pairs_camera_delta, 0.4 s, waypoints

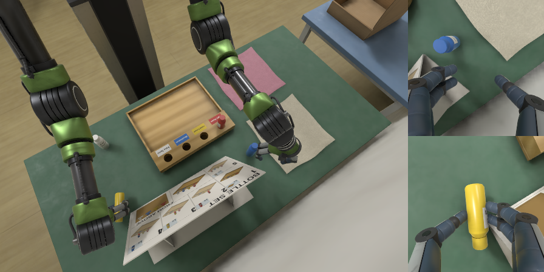R -302 249 753, 13 -1 99, 97 -20 -13, 26, tips 0 -20 145, 12 23 146, -12 22 147. L 239 77 748, -1 39 92, 95 28 -11, 60, tips 0 39 146, 12 -38 146, -12 -38 146. Base. Camera 844, 1 -39 -92

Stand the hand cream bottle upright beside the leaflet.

R: position x=+10 y=-24 z=-17 rotation rx=-16.3 ry=+3.2 rz=-4.1 grip=-15 thumb thumb_x=+0 thumb_y=+21 thumb_z=-9 index index_x=+0 index_y=-18 index_z=-6 middle middle_x=+0 middle_y=-19 middle_z=-7 | L: position x=+0 y=-1 z=+0 rotation rx=+0.2 ry=-0.1 rz=-0.8 grip=+1 thumb thumb_x=+0 thumb_y=+0 thumb_z=-1 index index_x=+0 index_y=-1 index_z=+0 middle middle_x=+0 middle_y=-1 middle_z=+0 | base forward=+0 left=+1 turn_left=+0.0
